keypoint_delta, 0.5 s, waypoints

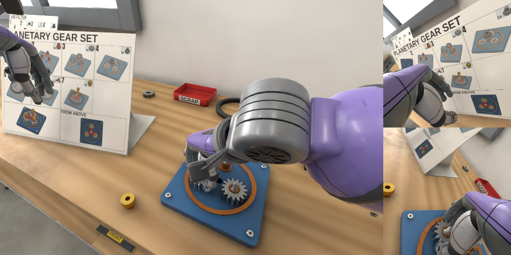R 20 297 235, -1 100 0, -43 0 90, 41, tips 16 18 124, 24 75 125, 6 74 125, -10 43 56. L -319 161 341, -1 100 0, 33 0 -95, 28, tips 15 -25 125, 24 -68 126, 6 -68 125, -10 -40 66. Base. Head 26 36. Camera 334, 0 59 80, 100 0 0

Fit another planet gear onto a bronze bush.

R500502500502501497497501505t500499500i500501500m500501500r500500500 L500500500498500504501500496t500501500i500500500m500501500r500500500 B500500500
